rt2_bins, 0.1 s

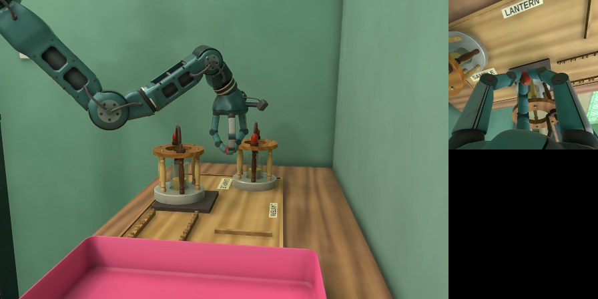R 490 336 165, 1 1 -100, -56 -83 -1, 13, tips 0 -12 151, 15 9 152, -12 7 151. Base. Camera 849 -670 387, -34 92 -21, 94 35 1

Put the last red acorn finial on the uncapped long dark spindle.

0 116 118 138 128 128 128 227 128 128 128 128 128 128 128 128 128 128 128 128
